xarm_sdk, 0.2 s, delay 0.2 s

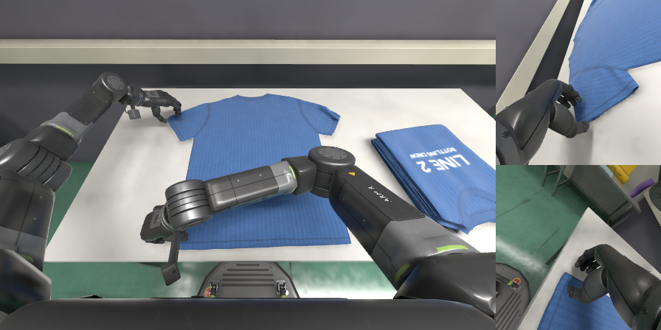R 207 198 35, 0 -5 -100, 1 100 -5, 42, tips 15 18 124, 21 75 125, 4 75 125, -13 76 122, -28 77 109. L 668 311 35, 20 0 -98, -56 82 -11, 41, tips 15 -19 125, 21 -75 126, 4 -75 125, -13 -76 122, -28 -77 110. Base. Head 0 52. Camera 103 3 533, 56 0 -83, 0 -100 0
right.set_servo_cartesian([206.6, 198.2, 35.3, -177.2, 0.1, 179.5])
right.set_gripper_position(371)
right.move_thumb(15.3, 18.1, 124.1)
right.move_index(20.7, 75.0, 125.3)
right.move_middle(3.8, 75.0, 125.2)
right.move_ring(-12.6, 75.9, 121.9)
right.move_little(-27.6, 77.3, 109.4)
left.set_servo_cartesian([668.4, 311.0, 34.8, -173.4, 9.5, -144.8])
left.set_gripper_position(365)
left.move_thumb(14.6, -18.8, 124.6)
left.move_index(21.0, -75.1, 125.6)
left.move_middle(4.1, -74.9, 125.2)
left.move_ring(-12.6, -76.1, 122.0)
left.move_little(-27.8, -77.2, 109.5)
base.move(0.0, 0.0, 0.0)
head.move(0.1, 51.9)

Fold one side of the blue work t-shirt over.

right.set_servo_cartesian([205.1, 198.4, 19.2, -177.1, 0.0, 179.5])
right.move_thumb(15.4, 18.1, 124.1)
right.move_middle(3.8, 74.8, 125.2)
right.move_little(-27.5, 77.4, 109.4)
left.set_servo_cartesian([663.4, 312.2, 17.6, -173.3, 9.5, -144.8])
left.set_gripper_position(364)
left.move_thumb(14.7, -18.4, 124.6)
left.move_index(20.9, -74.9, 125.5)
left.move_middle(4.1, -75.0, 125.1)
left.move_ring(-12.6, -76.2, 121.9)
left.move_little(-27.8, -77.4, 109.5)
base.move(0.1, 0.0, 0.0)
